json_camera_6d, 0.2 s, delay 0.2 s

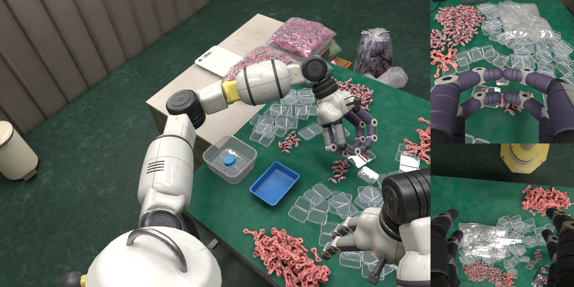R 386 299 882, 14 63 76, -79 -39 47, 202, tips 29 -117 235, 29 116 235, -29 116 235, -29 -116 235. L 515 29 1317, 52 85 10, -77 52 -36, 0, tips 29 13 210, 29 -11 211, -29 -15 211, -29 16 211. Camera 1197, -14 -63 -77
{"right": {"position": [0.386, 0.299, 0.882], "rotation": [-0.599, 0.670, -0.438, -0.787, -0.394, 0.474], "gripper": 0.202, "thumb": [0.029, -0.117, 0.235], "index": [0.029, 0.116, 0.235], "middle": [-0.029, 0.116, 0.235], "ring": [-0.029, -0.116, 0.235]}, "left": {"position": [0.515, 0.029, 1.317], "rotation": [0.361, -0.109, -0.926, -0.773, 0.520, -0.363], "gripper": 0.000, "thumb": [0.029, 0.013, 0.210], "index": [0.029, -0.011, 0.211], "middle": [-0.029, -0.015, 0.211], "ring": [-0.029, 0.016, 0.211]}}

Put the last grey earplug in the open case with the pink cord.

{"right": {"position": [0.386, 0.299, 0.883], "rotation": [-0.599, 0.670, -0.438, -0.788, -0.397, 0.471], "gripper": 0.202, "thumb": [0.029, -0.117, 0.235], "index": [0.029, 0.116, 0.235], "middle": [-0.029, 0.116, 0.235], "ring": [-0.029, -0.116, 0.235]}, "left": {"position": [0.583, 0.024, 1.346], "rotation": [0.374, -0.145, -0.916, -0.738, 0.552, -0.388], "gripper": 0.000, "thumb": [0.029, 0.012, 0.210], "index": [0.029, -0.009, 0.210], "middle": [-0.029, -0.012, 0.210], "ring": [-0.029, 0.013, 0.210]}}
